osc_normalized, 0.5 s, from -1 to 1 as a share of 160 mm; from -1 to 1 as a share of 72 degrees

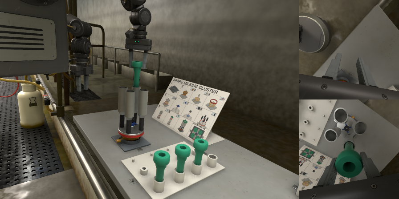R 596 -9 356, 0 0 -100, -36 93 0, 50. L 500 260 214, 0 0 -100, 99 11 0, 35. Base. Camera -111 -530 460, 81 51 -29, 55 -83 7

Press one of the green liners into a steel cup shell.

[0.004, 0.003, -0.438, 0.000, 0.000, 0.000, 0.25, 0.000, 0.000, 0.000, 0.000, 0.000, 0.000, 0.36, 0.000, 0.000, 0.000]
